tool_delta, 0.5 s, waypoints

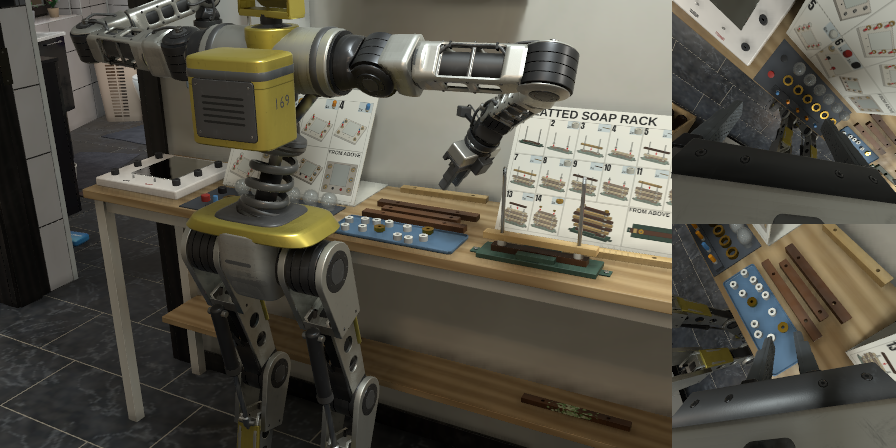R 230 530 1598, -38 79 47, 78 0 63, 28. L -318 356 1921, 0 100 0, 100 0 -2, 110. Base. Camera 670, -1 36 93, 100 4 0

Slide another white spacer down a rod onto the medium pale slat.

R531472631488521513500 L500500500 B500500500
